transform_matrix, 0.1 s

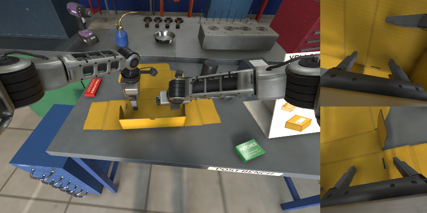R 558 -52 19, 54 2 -84, 6 -100 2, 109. L 566 107 34, 9 1 -100, -99 -5 -9, 90. Base. Head 0 49. Camera 115 0 497, 66 0 -75, 0 -100 0
right matrix: 0.839 0.060 0.541 0.558 0.059 -0.998 0.019 -0.052 0.541 0.017 -0.841 0.019; gripper: 0.109
left matrix: 0.050 -0.995 0.092 0.566 -0.999 -0.049 0.008 0.107 -0.004 -0.092 -0.996 0.034; gripper: 0.090
base: 0.000 0.000 0.000
head: 0.001 0.855

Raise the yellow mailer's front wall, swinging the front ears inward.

right matrix: 0.836 0.046 0.547 0.553 0.052 -0.999 0.005 -0.053 0.547 0.024 -0.837 -0.001; gripper: 0.110
left matrix: 0.050 -0.987 0.152 0.608 -0.999 -0.049 0.008 0.125 -0.001 -0.153 -0.988 0.033
